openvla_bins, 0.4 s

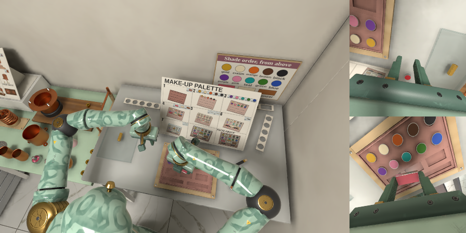R 34 221 871, 6 52 85, 88 37 -29, 51. L -121 116 933, 5 52 85, -98 -14 15, 29. Base. Camera 935, -5 -52 -86

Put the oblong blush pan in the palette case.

96 139 147 126 103 86 98 128 128 128 128 128 128 68 128 128 128
